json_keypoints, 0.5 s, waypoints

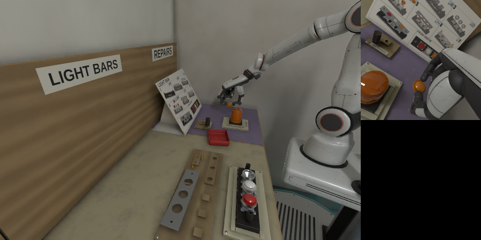R 543 -130 76, 1 0 -100, 96 27 1, 16, tips 24 39 155, 25 91 156, 9 63 92, -15 60 82, -31 59 74. Base. Camera 239 851 471, 50 -74 -45, -83 -56 0
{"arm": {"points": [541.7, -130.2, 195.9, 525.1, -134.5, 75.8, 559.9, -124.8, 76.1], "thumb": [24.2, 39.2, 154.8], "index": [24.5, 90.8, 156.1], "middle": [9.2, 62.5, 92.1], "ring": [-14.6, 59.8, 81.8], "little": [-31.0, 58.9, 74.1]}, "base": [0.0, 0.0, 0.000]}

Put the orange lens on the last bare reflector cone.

{"arm": {"points": [571.2, -69.2, 279.1, 562.0, -71.5, 159.0, 581.9, -65.7, 159.2], "thumb": [24.7, 43.2, 153.5], "index": [25.5, 86.8, 154.6], "middle": [9.2, 62.1, 92.3], "ring": [-14.5, 59.6, 81.5], "little": [-30.2, 58.5, 74.6]}, "base": [0.0, 0.1, 0.000]}
